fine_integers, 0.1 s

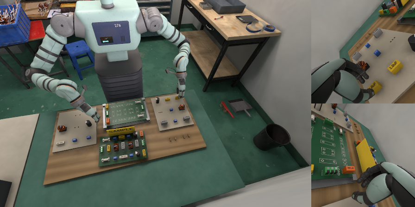R 449 -163 85, 0 0 -100, 76 65 1, 19, tips 13 23 105, 20 55 105, 5 56 105. L 363 345 66, 0 0 -100, -100 -1 0, 22, tips 13 -22 104, 20 -57 105, 5 -57 105. Base. Camera 897 32 757, -57 17 -80, 23 97 5
44905,-16294,8499,13131,28512,83,1926,1313,2339,10456,2024,5494,10542,502,5556,10518,36309,34451,6625,22290,-22130,33,2193,1299,-2203,10422,2000,-5658,10518,533,-5654,10515,0,0,0

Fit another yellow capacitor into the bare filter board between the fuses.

48115,-18242,7936,17175,26204,37,1893,1324,2402,10458,2023,5468,10540,497,5569,10516,36311,34398,6624,22298,-22129,32,2221,1293,-2187,10424,1985,-5666,10575,532,-5659,10512,-2,-4,-1
